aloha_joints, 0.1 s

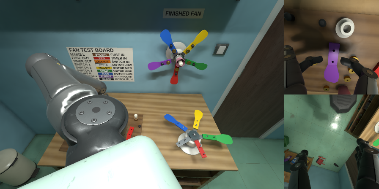R joints -39 143 49 101 -77 37 54, 521 -269 453, 0 0 -100, 0 100 0, 126, tips 0 -75 145, 23 74 147, 0 74 147, -23 74 147. L joints 81 113 -132 94 -40 -1 -142, 110 661 36, -2 2 -100, 85 -52 -2, 42, tips 0 31 129, 23 -100 131, 0 -29 131, -23 -103 129. Torso joints 872. Base. Head 64 42. Camera 90 77 785, 33 66 -67, 90 -44 0
[1.421, 1.972, -2.306, 1.644, -0.703, -0.019, -2.473, 0.33, 0.000, 0.031, 0.129, 0.023, -0.100, 0.131, 0.000, -0.029, 0.131, -0.023, -0.103, 0.129, -0.682, 2.494, 0.855, 1.765, -1.348, 0.639, 0.936, 1.00, 0.000, -0.075, 0.145, 0.023, 0.074, 0.147, 0.000, 0.074, 0.147, -0.023, 0.074, 0.147, 0.872, 0.000, 0.000, 0.000, 1.114, 0.739]

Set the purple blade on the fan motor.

[1.424, 1.966, -2.315, 1.641, -0.696, -0.019, -2.469, 0.34, 0.000, 0.031, 0.129, 0.023, -0.103, 0.129, 0.000, -0.029, 0.130, -0.023, -0.103, 0.129, -0.682, 2.494, 0.855, 1.764, -1.348, 0.639, 0.936, 1.00, 0.000, -0.075, 0.145, 0.023, 0.074, 0.147, 0.000, 0.074, 0.147, -0.023, 0.074, 0.147, 0.872, 0.000, 0.000, 0.000, 1.113, 0.739]
